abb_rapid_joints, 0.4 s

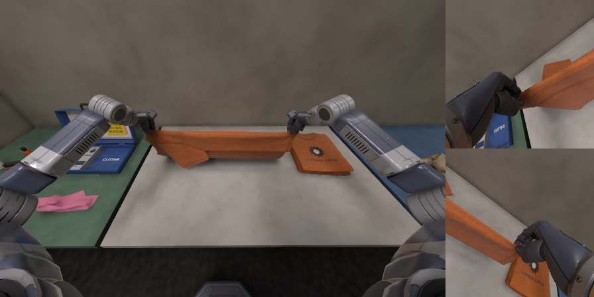R joints 52 84 -72 77 62 -63 25, 655 -306 1060, 16 0 -99, 99 1 16, 0, tips 16 48 121, 22 59 126, 3 54 124, -13 50 122, -28 52 109. L joints 52 84 -72 78 60 -63 26, 654 314 1060, 16 1 -99, -99 -1 -16, 1, tips 14 -44 122, 17 -60 125, 2 -58 125, -13 -54 122, -27 -54 109. Torso joints 583. Base. Head 0 42. Camera 118 0 1450, 74 0 -67, 0 -100 0
T_ROB_R: MoveAbsJ [51.7,83.7,-72.4,77.3,61.6,-62.8,24.6], vmax, fine, tool0;
T_ROB_R: g_MoveTo 0.0;
T_ROB_R: Set_thumb [15.7,47.9,121.1];
T_ROB_R: Set_index [21.5,59.2,126.1];
T_ROB_R: Set_middle [3.4,54.4,124.3];
T_ROB_R: Set_ring [-12.5,50.0,121.8];
T_ROB_R: Set_little [-27.9,52.4,109.0];
T_ROB_L: MoveAbsJ [52.1,83.6,-72.3,77.5,60.4,-63.5,25.7], vmax, fine, tool0;
T_ROB_L: g_MoveTo 0.6;
T_ROB_L: Set_thumb [14.4,-43.5,122.1];
T_ROB_L: Set_index [17.2,-59.8,125.3];
T_ROB_L: Set_middle [2.4,-58.5,125.3];
T_ROB_L: Set_ring [-13.1,-53.5,122.0];
T_ROB_L: Set_little [-27.2,-54.3,109.0];
Set_torso [582.6];
Set_base [0.0,0.0,0.0];
Set_head [0.0,42.0];

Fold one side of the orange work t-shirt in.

T_ROB_R: MoveAbsJ [50.9,84.6,-71.7,76.0,62.1,-63.1,23.9], vmax, fine, tool0;
T_ROB_R: Set_thumb [20.6,78.2,102.1];
T_ROB_R: Set_index [19.6,33.5,114.0];
T_ROB_R: Set_middle [4.7,44.4,119.4];
T_ROB_R: Set_ring [-12.5,49.9,121.8];
T_ROB_R: Set_little [-27.9,52.3,109.0];
T_ROB_L: MoveAbsJ [51.3,84.4,-71.5,76.3,60.8,-63.6,25.2], vmax, fine, tool0;
T_ROB_L: g_MoveTo 0.0;
T_ROB_L: Set_thumb [20.8,-76.7,101.9];
T_ROB_L: Set_index [20.0,-35.8,114.2];
T_ROB_L: Set_middle [4.2,-45.8,119.2];
T_ROB_L: Set_ring [-12.9,-52.4,121.5];
T_ROB_L: Set_little [-27.1,-54.3,109.0];
Set_base [-0.1,-0.1,0.0];
